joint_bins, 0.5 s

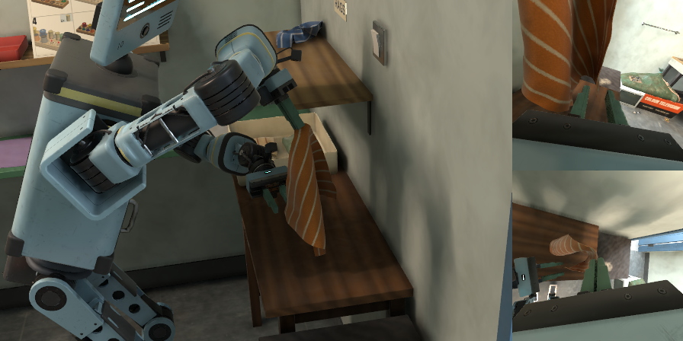R joints 146 25 -98 109 -91 104 54, 489 -145 372, 43 -37 -82, 29 -81 51, 2. L joints 58 22 -57 106 -106 32 -33, 449 -102 140, 19 -96 -23, -98 -19 -1, 30. Torso joints 433. Base. Camera 252 -1578 994, 8 89 -45, 99 -13 -8

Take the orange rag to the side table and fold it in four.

128 128 128 128 128 128 128 2 130 114 124 114 123 126 127 69 128 128 128 128
